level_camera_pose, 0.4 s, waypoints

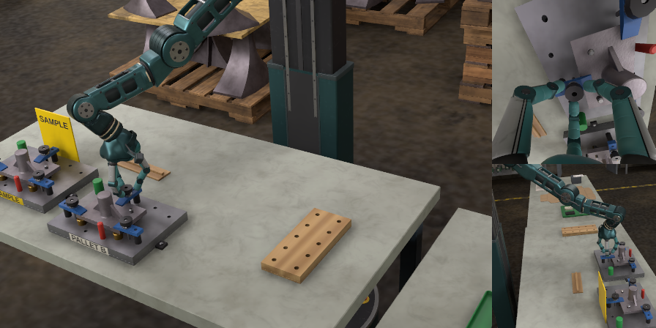R -383 991 1555, -2 100 -2, -99 -2 -17, 35, tips 0 -26 152, 23 13 152, -22 13 152. Base. Camera 1080, -4 52 85, 100 8 0
R404748639498600498401498483035t500500500i500500500m500500500 B500500500

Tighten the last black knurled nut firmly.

R404747639498600498455498411036t500501500
